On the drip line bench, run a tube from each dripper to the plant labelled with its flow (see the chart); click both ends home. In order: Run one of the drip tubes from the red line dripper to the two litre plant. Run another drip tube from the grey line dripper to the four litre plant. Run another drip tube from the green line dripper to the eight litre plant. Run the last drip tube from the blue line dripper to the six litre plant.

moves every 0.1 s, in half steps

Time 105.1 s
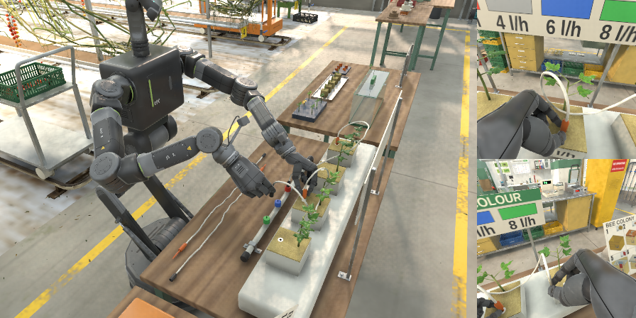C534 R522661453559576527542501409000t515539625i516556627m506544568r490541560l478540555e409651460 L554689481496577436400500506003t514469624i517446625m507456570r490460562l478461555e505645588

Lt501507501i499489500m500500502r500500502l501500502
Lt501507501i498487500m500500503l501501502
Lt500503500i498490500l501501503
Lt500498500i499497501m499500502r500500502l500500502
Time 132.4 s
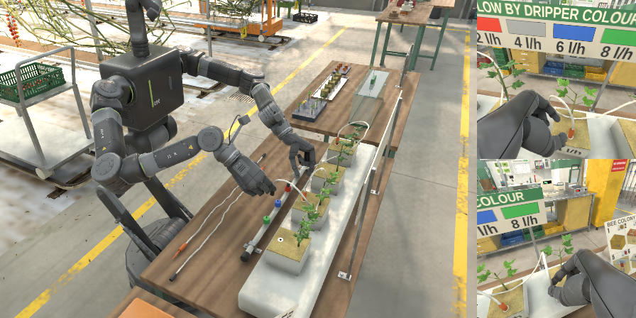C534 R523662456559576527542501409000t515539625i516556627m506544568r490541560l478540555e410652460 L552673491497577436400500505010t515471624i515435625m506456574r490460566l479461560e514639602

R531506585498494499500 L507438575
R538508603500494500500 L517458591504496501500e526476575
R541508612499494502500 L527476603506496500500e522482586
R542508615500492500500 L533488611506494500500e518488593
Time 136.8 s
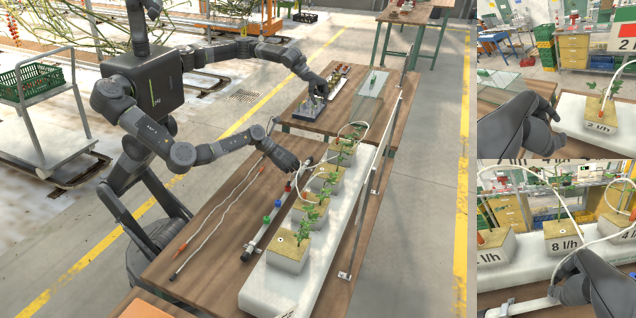C534 R557708546553577537557500418000t515539625i516556627m506544568r490541560l478540555e449672508 L585664602508588453401500485010t515471624i515435625m506456574r490460566l479461560e506629681

hold
L498498499
Rm500500501r500500501
Rl500500501
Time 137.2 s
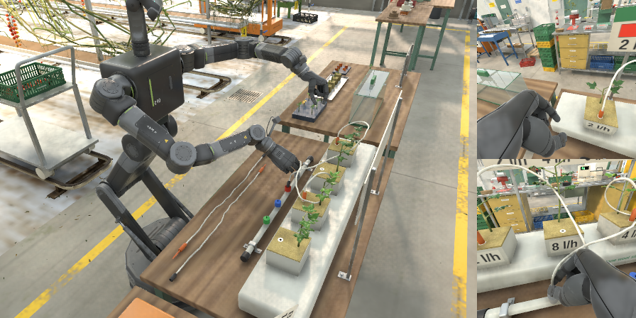C534 R557708546553577537557500418000t515539625i516556627m506544568r490541560l478540555e449672508 L585664602508588453401500485010t515471624i515435625m506456574r490460566l479461560e506629681

hold
Rm500500501
R496504501r500500501
R497508501m500500501
R497514501
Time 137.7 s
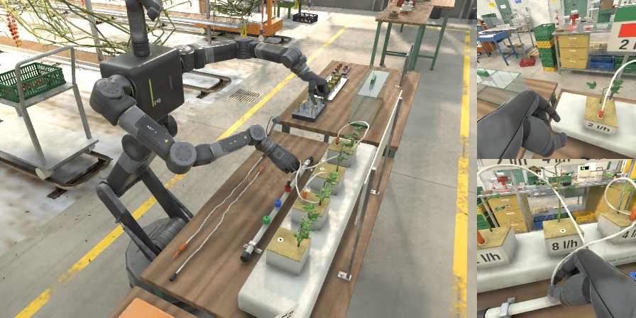C534 R557708546553577537557500418000t515539625i516556627m506544569r490541562l478540556e449672508 L585664602508588453401500485010t515471624i515435625m506456574r490460566l479461560e506629681

R496522501
R494530500
R494536498
R494538498
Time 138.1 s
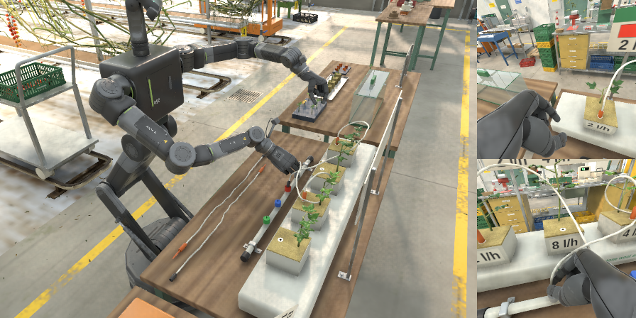C534 R557709547554576537557499418000t517539625i516556627m506544570r490541562l478540556e449673508 L585664602508588453401501485010t515471624i515435625m506456574r490460566l479461560e506629681

R494538500
hold
R496530499
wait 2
R498522499
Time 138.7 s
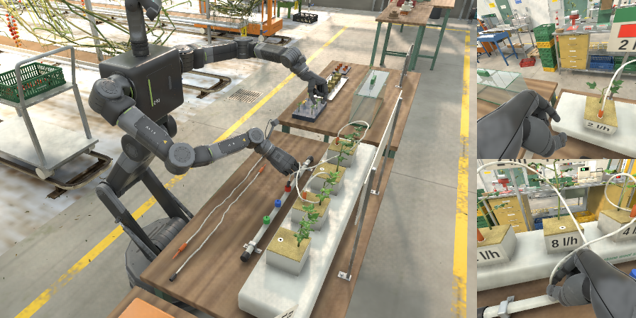C534 R557711547554575537557498418000t518539625i517556627m506544570r490541562l478540556e449673509 L585664602508588453401501485010t515471624i515435625m506456574r490460566l479461560e506629681

R498514499
R500508500
R500500500e506490500
R500494500
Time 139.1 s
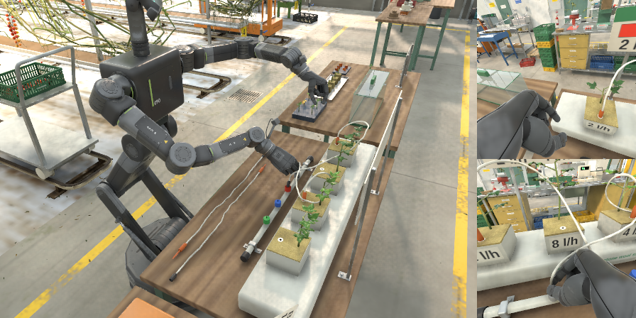C534 R557710547553576537557499418000t517539625i516556627m506544570r490541562l478540556e449673509 L585664602508588453401500485010t515471624i515435625m506456574r490460566l479461560e506629681

R500488500
R500488500
hold
hold
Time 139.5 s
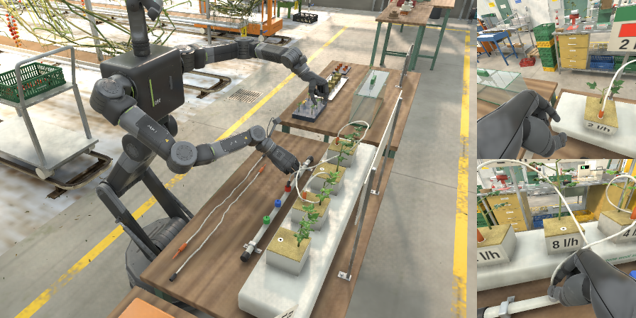C534 R557709547552577536557500418000t515539625i516555626m506544570r490541562l478540556e450672508 L586664602507588453401500485010t515471624i515435625m506456574r490460566l479461560e506629681

hold
hold
R496498499500500500500
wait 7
L486500493504502499500
Rt501505498i501495498m500500502r500499501l501500501 L472502484509506499500
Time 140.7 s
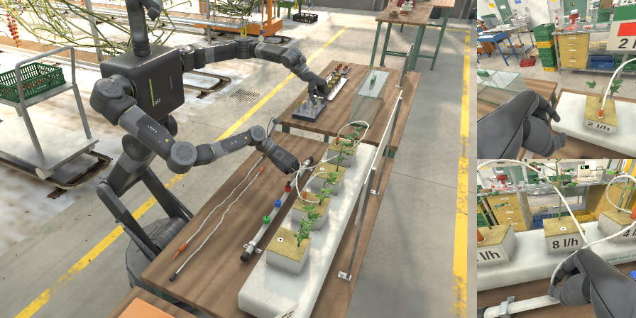C534 R557709547552577536557500418000t515539625i516555626m506544570r490541562l478540556e450672508 L584665601507589455401501486010t515471624i515435625m506456574r490460566l479461560e506629681

Rt500496499i499504499m500500503r500499503l501499503 L452504468516510497500
Rt500490499i499509499m500500504r500499503 L440506460518512496500
R498496499t500490499i499510499e508486494 L454504469513508498500
Rr500500502l500500501e514470486
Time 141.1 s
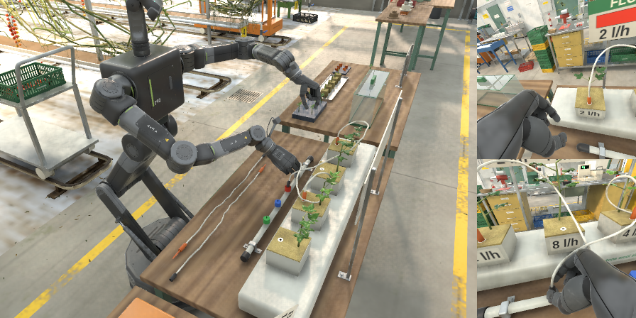C534 R557709547552577536557500418008t515530624i515563625m506544574r490540565l479539559e450671508 L575666595506593463400504492010t515471624i515435625m506456574r490460566l479461560e507629679

R498498499t500497500i499503500r500500501l500500501e517460483
Re519458483
R496496499e515464486 L482500490505504498500
R492492497e507478487 L444506465517510495500
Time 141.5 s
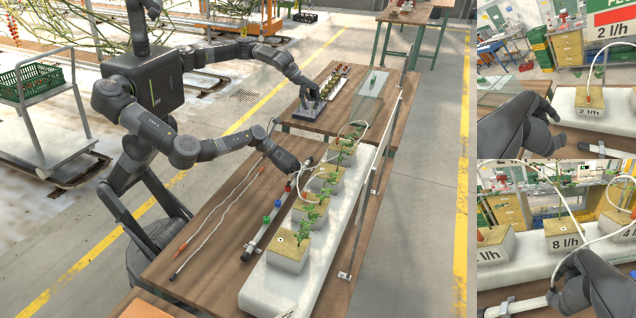C534 R557709547553577536557500418011t515528624i515565625m506544574r490540566l479539560e453663504 L574667594506594465400504494010t515471624i515435625m506456574r490460566l479461560e507629679

R484486497e498490487 L413510441527518495500
R474482495e492496480 L396514429534522495500
R467476497e490496475 L396514429534522495500
R462466499e489492473 L395516431534520495500
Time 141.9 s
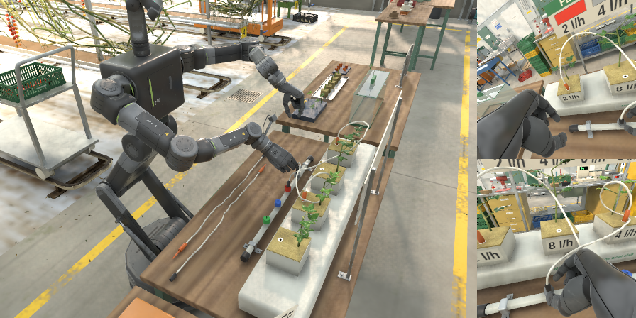C534 R552706546552577536557500418011t515528624i515565625m506544574r490540566l479539560e452662500 L554670582506599485401508509010t515471624i515435625m506456574r490460566l479461560e511629671

R461450503497498501500e491484471 L396520433534520495500
R461430507497498503500e499472472 L400524435534522493500
R462414510494498504500e506460477 L407536439534522493500
R466396513494498506500e516438480 L418554445534522495500
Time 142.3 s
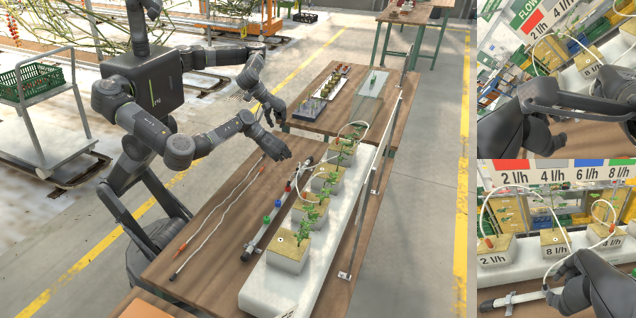C534 R545692547551579535558499418011t515528624i515565625m506544574r490540566l479539560e451657494 L535676571511599507404508525010t515471624i515435625m506456574r490460566l479461560e518629654

R467390514493496508500e519428483 L440554460527516497500
R464396506493494508500e516422480 L467534480515508499500
R466416499491496507500e509434482
R478450496494498504500
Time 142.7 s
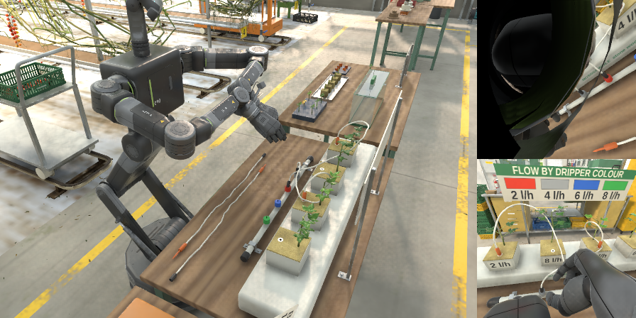C534 R539674548546583531560497420011t515528624i515565625m506544574r490540566l479539560e454643491 L530683567512598516405507531010t515471624i515435625m506456574r490460566l479461560e520631644

hold
hold
hold
hold
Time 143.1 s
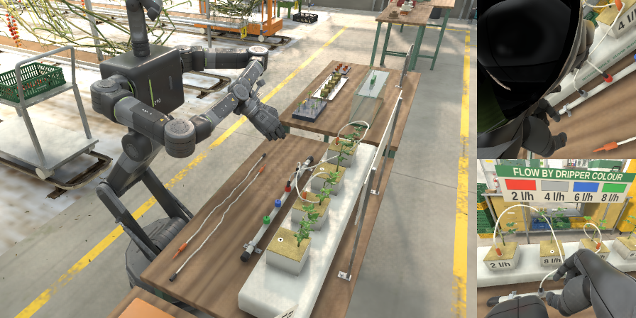C534 R538673548545583531560497420011t515528624i515565625m506544574r490540566l479539560e454642490 L530683567512598516405506531010t515471624i515435625m506456574r490460566l479461560e520631644

R495490490 L497500501
R489482477499498502500 L496504505
R480474455497498503500 L495512509
R469472438494498504500 L494518511
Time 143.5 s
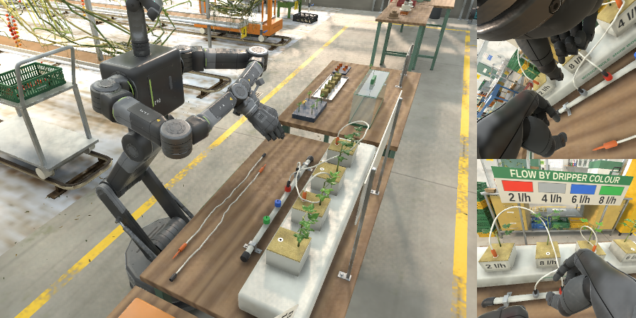C534 R536670543544585531561497421011t515528624i515565625m506544574r490540566l479539560e452640487 L530684568512598516405506531010t515471624i515435625m506456574r490460566l479461560e520631645

R458470421491496507500e456472440 L493526513
R445474408488494511500e444468431 L493528513
R437480403487494512500e434472430 L492530510e497510508
R433488402486494514500e428478434 L491530507e499510504
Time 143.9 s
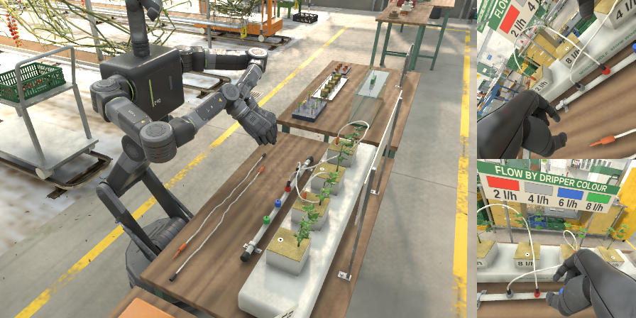C534 R525666525537589525564495423011t515528624i515565625m506544574r490540566l479539560e441635474 L529690571512598516405506531010t515471624i515435625m506456574r490460566l479461560e519634647

R431490401485494514500e424478439 L489530500
R430496403485492514500e420480444 L487530495
R429500407484492516500e418482450 L486530491
R427508408483492517500e416486455 L486532491501502498500
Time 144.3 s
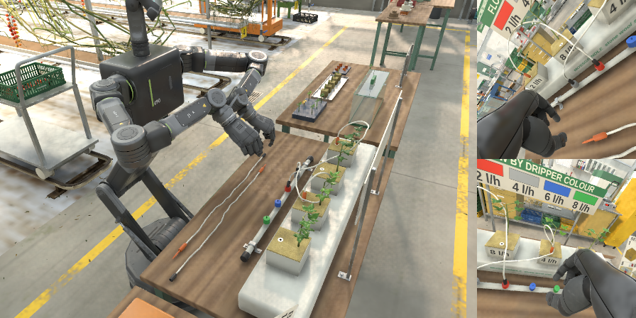C534 R512666505527595517568494427011t515528624i515565625m506544574r490540566l479539560e425631462 L527697570512598516405506531010t515471624i515435625m506456574r490460566l479461560e519637645

R428512411481492517500e418492462 L487528489503502499500
R425520412481492517500e416492468 L485528488505504498500
R424522414481492517500 L486524485510506497500
R424522416481492517500 L485524482514508496500
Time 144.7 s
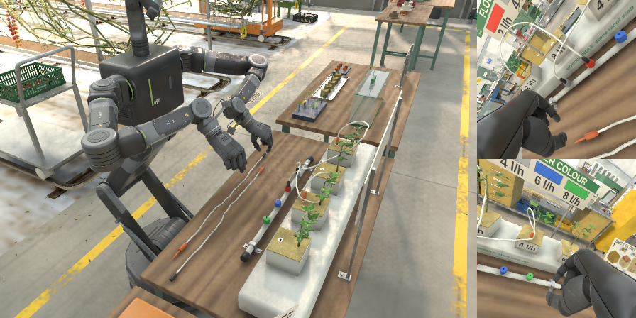C534 R497670487515599506573493432011t515528624i515565625m506544574r490540566l479539560e408629456 L524702567514597520406506535010t515471624i515435625m506456574r490460566l479461560e519640641

R424524416481492519500 L483522481520512497500
R426524414481490519500 L484520479522514497500
R426524414481490517500 L484518479522514497500
R424524416481492517500 L486518480520512497500
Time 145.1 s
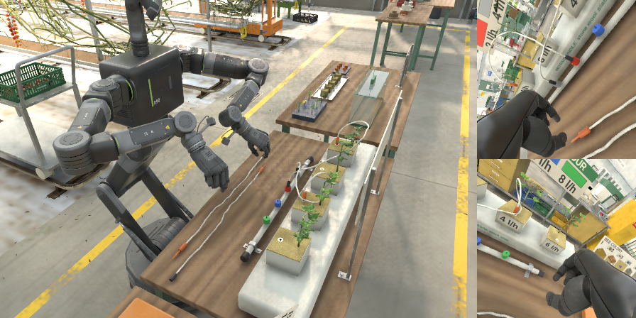C534 R482675469504600493578493438011t515528624i515565625m506544574r490540566l479539560e391629453 L521707563518593533410502543010t515471624i515435625m506456574r490460566l479461560e519642631

R425528418481492517500 L486514485517510495500
R429534420481492519500e427496504 L491510490514508496500
R436546424481492519500e437500505 L493506495
R442558431481492517500e451500506 L498502499504502499500
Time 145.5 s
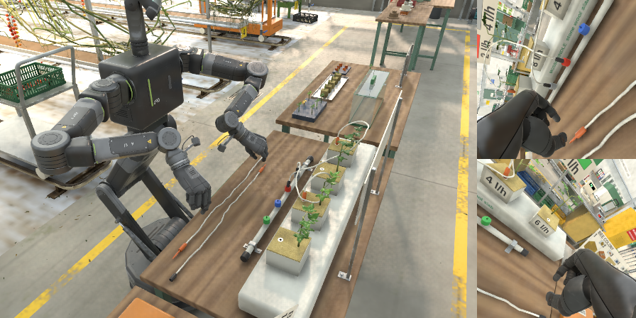C534 R468683452492598481582495443011t515528624i515565625m506544574r490540566l479539560e376629453 L520709561522589540412500548010t515471624i515435625m506456574r490460566l479461560e518642624

R446574436481492517500 L499502502
R449580440479492516500
R452582443481492517500
R455580448482492515500
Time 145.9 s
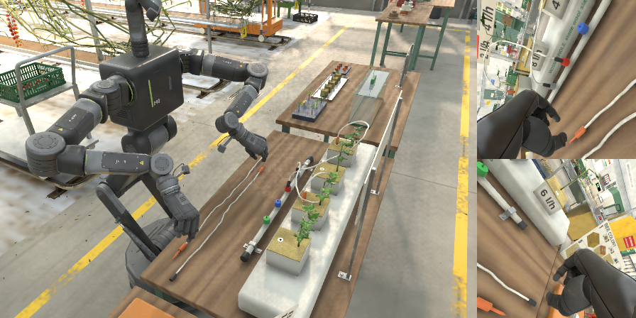C534 R457700440482593468586498448011t515528624i515565625m506544574r490540566l479539560e370631454 L520709561522589540412500548010t515471624i515435625m506456574r490460566l479461560e518643624

R462568457485492514500
R471552468488494511500
R484530479
R493514491497498503500
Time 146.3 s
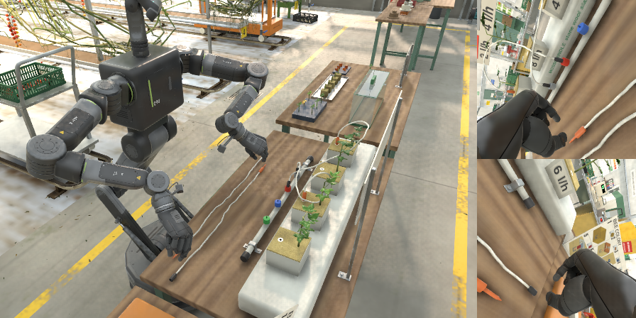C534 R452709433478590461587500451011t515528624i515565625m506544574r490540566l479539560e369634455 L520709561522589540412500548010t515471624i515435625m506456574r490460566l479461560e518643624

R498502499497500501500
hold
L499498502
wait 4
R501498504 L502500505
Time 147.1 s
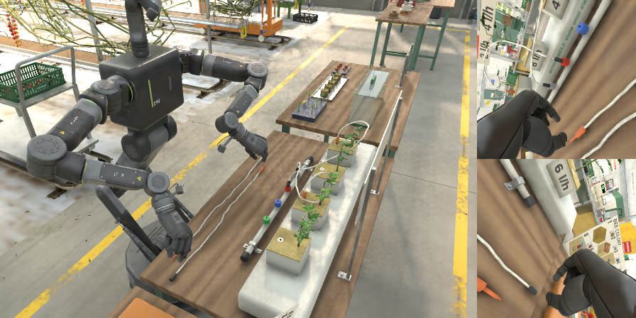C534 R452709433478589460587500451011t515528624i515565625m506544574r490540566l479539560e369634455 L520709561522589540412500548010t515471624i515435625m506456574r490460566l479461560e518643623

hold
hold
R501496503
hold
hold
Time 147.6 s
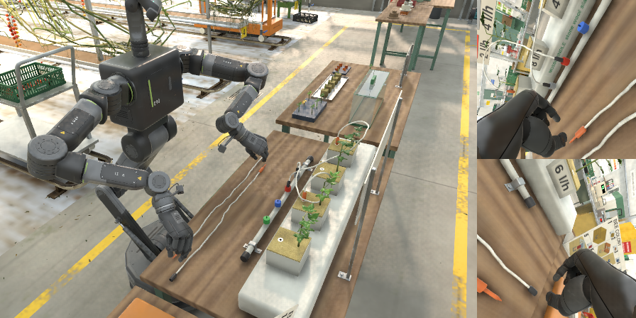C534 R452709433478589460587500451011t515528624i515565625m506544574r490540566l479539560e370634455 L520709561522589540412500548010t515471624i515435625m506456574r490460566l479461560e519643624

R499506502492500504500t500501500 L499508502506500496500
R499518502485500507500 L499520502514500490500
R499536504474498514500 L497536501526500486500e486514444
R499544502468498518500 L498546499532500482500e479522429
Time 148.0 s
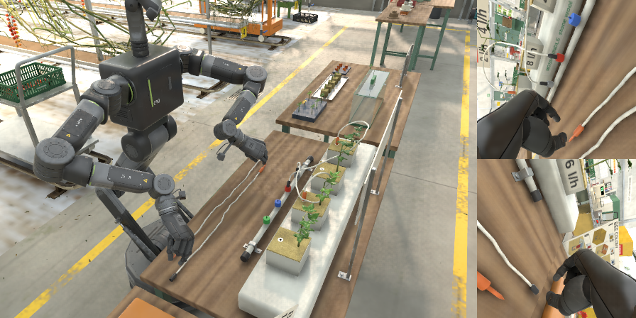C534 R452714433472582450588500452010t515529624i515565625m506544574r490540566l479539560e374636454 L520714562528582551412500548010t515471624i515435625m506456574r490460566l479461560e517645618

R499550502464498519500 L498552499536500481500e472530424
R499550502465498520500 L497554501534500482500
R499544504474498514500 L497544503526500486500
R499536504482500509500 L497538503516502491500
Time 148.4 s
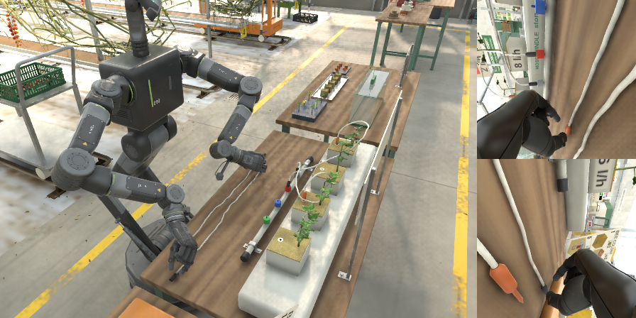C534 R452723432465567434588500453010t515529624i515565625m506544574r490540566l479539560e385644455 L520723562536566566412500548010t515471624i515435625m506456574r490460566l479461560e512651605

R497528503490500503500 L499528504
R497520503 L499520502501500498500
R499510502 L499512502
R499504502
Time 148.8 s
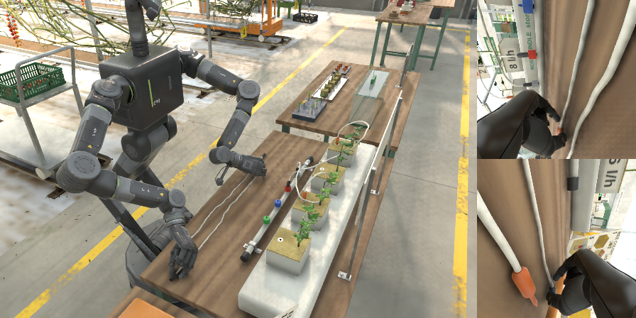C534 R451727432464564432588499453010t514529624i515565625m506544574r490540566l479539560e387647455 L520727562537564567412500548010t515471624i515435625m506456574r490460566l479461560e510655603

L499500502
Li500501500
Rt501505500i501496500 Lt501496500i501505500
hold
Li501506500
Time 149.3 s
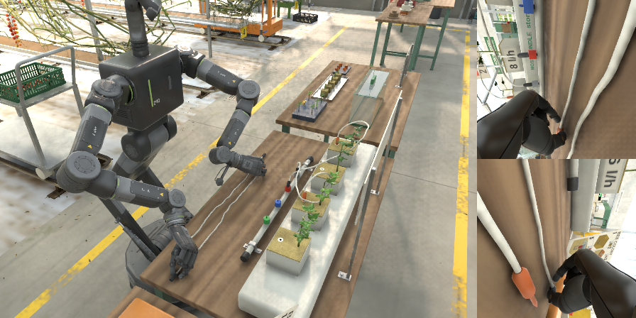C534 R452727432464564432588499453006t514533624i515564626m506544574r490540566l479539560e387647455 L520727562537564567412501548007t515468624i515437626m506456574r490460566l479461560e509655603

Rt501505500i501494500 Lt501496500i501507499
Lt500496500i501508499
Rt500504500i500494500 Li501508499
Rt500504500i501492499 Lt500496500
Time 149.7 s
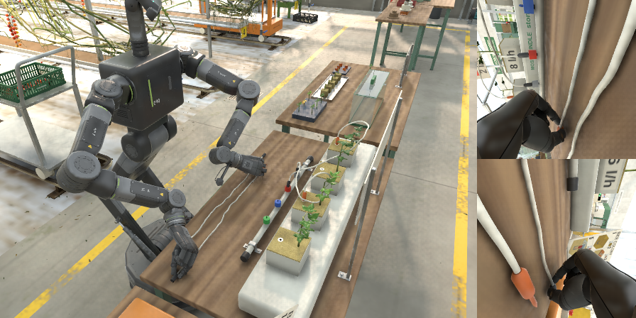C534 R452727432465564432588499453001t515536625i515560626m506544574r490540566l479539560e387647455 L520727562537564567412501548001t515465624i516442626m506456574r490460566l479461560e509655603

Rt500505500i501492499 Lt500496500i501507499
Rt501505498i502491497 Lt500496499i501507498
Rt501507497i502490496m500500498r500500498l500500499 Lt501494498i502510497m500500498r500500499l500500498
Rt501510497i502488497l500500498 Lt501492497i502511496r500500498
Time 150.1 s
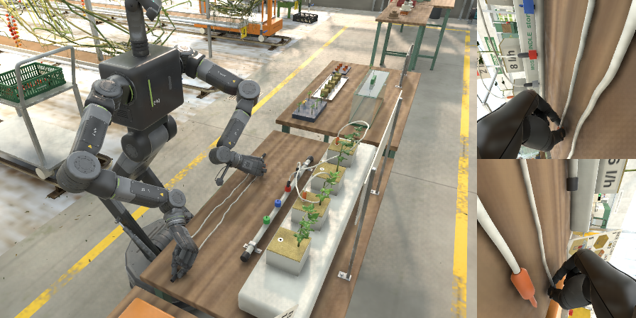C534 R452727432465564432588499453000t515538624i516558626m506544573r490540565l479539559e387647455 L520727562537564567412501548000t515463624i516443626m506456573r490460565l479461559e509655603

Rm500500497r500500497 Li502511497m500500497l500500498
Rt501509498i502489497r500501498l500500498 Lt501493498r500499498l500499498
hold
Lm500500499
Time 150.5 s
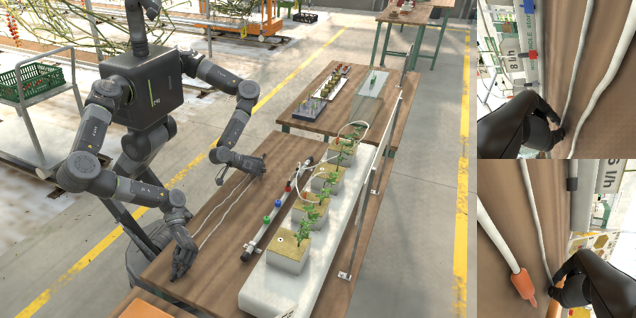C534 R452727432465564432588499453000t515538625i516557626m506544571r490541563l478539557e387647455 L520727562537564567412501548000t515463624i516444626m506456571r490459563l478460557e509655603

R497500501 L499500504
R497496503 L499496504
R499488504 L497490501
R502476507 L498476499
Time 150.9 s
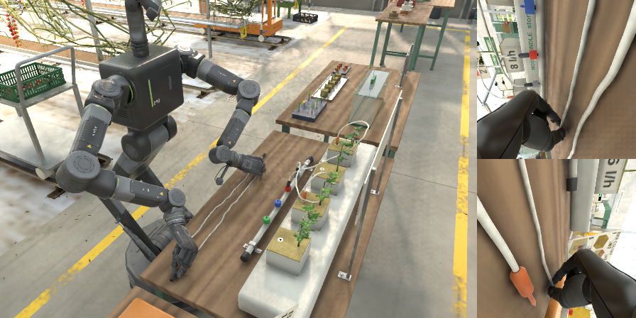C534 R452726432464565432588500453000t515538625i516557626m506544571r490541563l478539557e387647455 L520726562537565567412500548000t515464624i516445626m506456570r490459563l478460557e510655603

R505460510503502499500m500500499r500500499l501501499 L498460499497500501500r500500499
R507442515506502494500m500500498e486470493 L498442499490498503500m500500499l501500499e517464512
R512426521513504488500r500500498 L497428501483496505500m500500498r500500498e524456523
R515410531519506481500m500500498l500500499 L499412502474494508500l500500499e529436532
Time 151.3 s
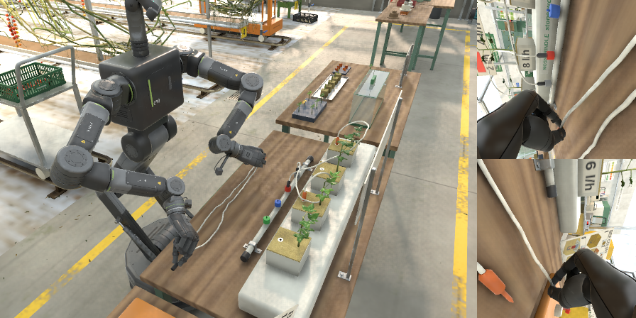C534 R454715435467571437587498451000t515538625i516556626m506544569r490541561l479540556e384642454 L520715561534570562412502547000t515464624i517445626m506456569r490459562l479460556e513648606

R519402536524510479500 L502404505469492510500l500500499e532412537
R524396540526510475500 L507396505464492511500e529386538
R527398544528510474500 L507398505462490510500e523390544
R536402547528510474500 L513404500462490510500e517420559
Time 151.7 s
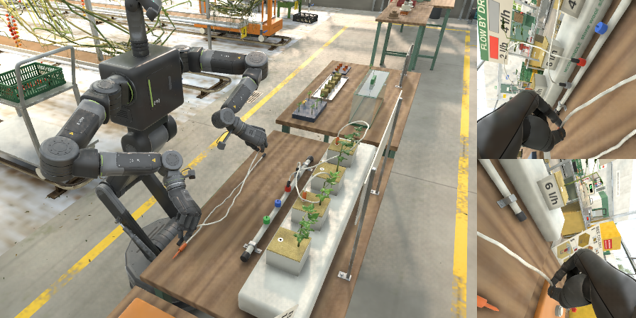C534 R459696444477586454583493445000t515538625i517556626m506544568r490541561l479540555e378635453 L521696561526586545409507540000t515464624i517445626m506456568r490459561l479460555e519629614

R545408552528512474500 L518410496464490511500e513448566
R557414561526510473500 L527416490464492511500e509462565
R562422564526510475500 L530422487464492511500e504470554
R568424566528510476500 L531424484464492511500
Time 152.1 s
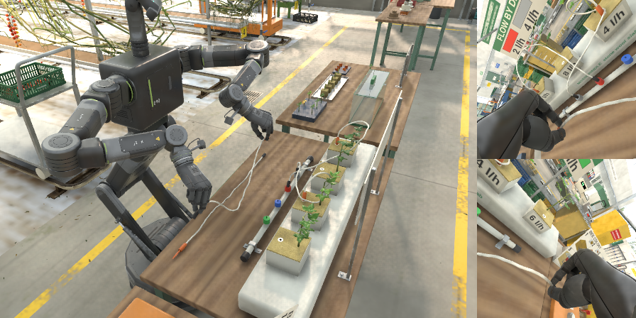C534 R471680456490595472577490437000t515538625i517556626m506544568r490541561l479540555e383631453 L525680558517596524406509533000t515464624i517446626m506456568r490459561l479460555e520620627

R566424564528510476500 L531424484464492511500
R566428564526510475500 L533428486467492509500
R566428564526510475500 L533430484467492509500
R573436564526508475500 L541438481465492509500m500500499
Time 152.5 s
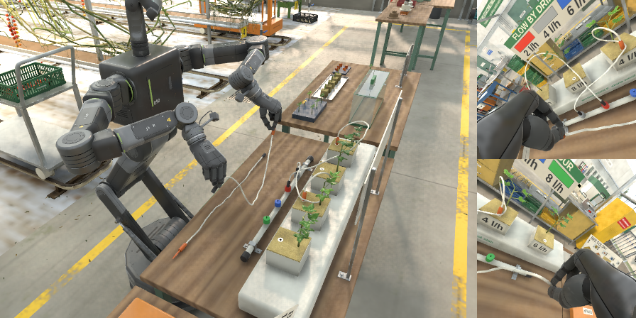C534 R485666469505599490571490430000t515538625i517555626m506544568r490541561l479540555e394629453 L532666553509600502404509526000t515461624i517450625m506456568r490459561l479460555e520617636

R579450560526508475500e563492508 L549450475465492509500t501494498i501505498r499499499
R589466555526510475500 L562466469464492511500t501493498i501507497l500500499
R577480540522508480500t501507498i501493498l500500499 L557482471471494509500t501492498i501508497
R545492522t501508497i501492497m500500499r500501499 L535492485483496505500t501491497i501509497
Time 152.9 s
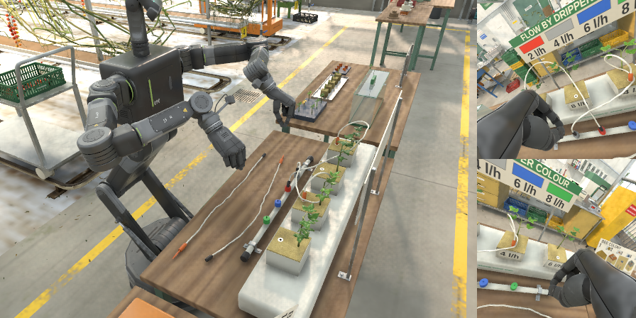C534 R501660479519598506566492425000t515541624i517552625m506544568r490541561l478540555e407628455 L543660546503598481402507519000t515460624i517450625m506456567r490458560l478460554e520619640

Rt501510497i501491497 Lt501490496i502510496
Rt501511496i501490496 Lt501488496i502512495
R496496501t502512496i502489496 L496496501t501492498i501508497m500500497r500499497l500499498
Rl500501500 Lt500498500i500501500
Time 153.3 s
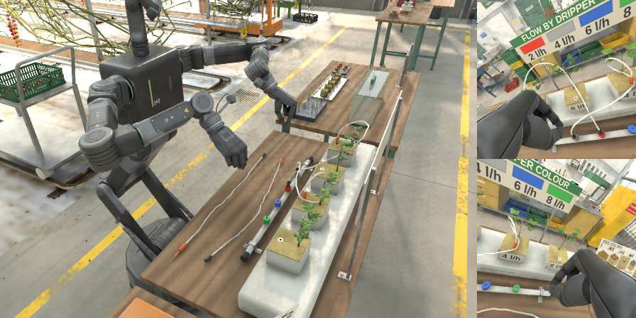C534 R501660479520598506565491425000t515542624i517552625m506544567r490542560l478540554e408629455 L543660546504598480402507519000t515460624i517450625m506456566r490458559l478459553e520620640

Rt501502499i501498499m500500497r499501497l501501498 Lt500499499m500500499r500500499l501499499
Ri500498499m500501498r499500498l500501499 Lt501498499m500500501r500501501l501500501
Rm500501500r499500500 Lm500500502r500501502l501501502
R497498503m500500502r500499502l500500501 L497498503m500500502
